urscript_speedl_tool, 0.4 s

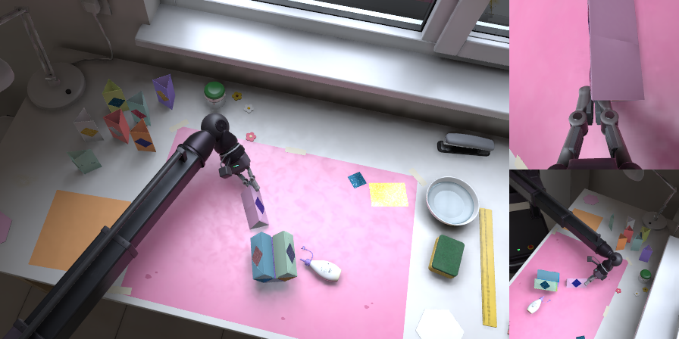R 16 1146 503, 52 59 -62, -83 51 -22, 1. Camera 1174, 1 90 44, 100 -1 0

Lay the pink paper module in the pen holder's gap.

speedl(in_tool([0.065, -0.022, -0.036, 0.38, 0.23, 0.25]), a=5)
rq_move(254)
